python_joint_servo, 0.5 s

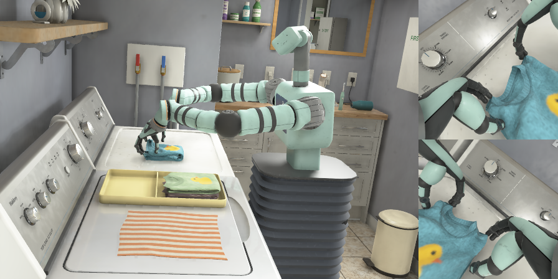R joints 76 45 -64 89 76 -74 83, 599 -89 29, -3 19 -98, 100 8 -1, 55, tips 12 6 104, 18 74 105, 3 74 105. L joints 81 36 -67 72 88 -70 66, 617 42 16, -15 -17 -97, -97 23 11, 43, tips 13 -11 104, 18 -67 105, 3 -68 105. Torso joints 270. Base. Camera 566 1735 529, -10 -96 -26, -99 9 8
right.servo_j([1.322, 0.793, -1.113, 1.556, 1.334, -1.290, 1.457])
right.gripper.move(0.055)
right.move_thumb(0.012, 0.006, 0.104)
right.move_index(0.018, 0.074, 0.105)
right.move_middle(0.003, 0.074, 0.105)
left.servo_j([1.414, 0.620, -1.169, 1.258, 1.535, -1.221, 1.148])
left.gripper.move(0.043)
left.move_thumb(0.013, -0.011, 0.104)
left.move_index(0.018, -0.067, 0.105)
left.move_middle(0.003, -0.068, 0.105)
torso.move(0.270)
base.move(0.000, 0.000, 0.000)

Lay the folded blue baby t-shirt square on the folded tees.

right.servo_j([1.246, 0.837, -1.099, 1.721, 1.037, -1.259, 1.640])
right.gripper.move(0.069)
right.move_thumb(0.012, -0.003, 0.104)
right.move_index(0.018, 0.081, 0.105)
right.move_middle(0.003, 0.081, 0.105)
left.servo_j([1.384, 0.657, -1.179, 1.370, 1.366, -1.155, 1.261])
left.gripper.move(0.044)
